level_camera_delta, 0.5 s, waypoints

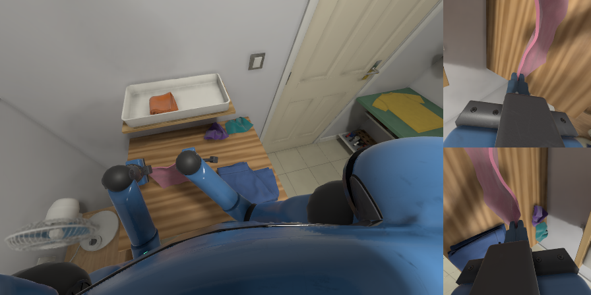R -133 592 324, -14 85 51, -22 -53 82, 5. L -325 593 273, -14 85 51, 22 53 -82, 3. Base. Camera 1629, 0 84 55, 100 0 0

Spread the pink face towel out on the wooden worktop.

R502510494497500499498 L502510494500500500498 B500500500
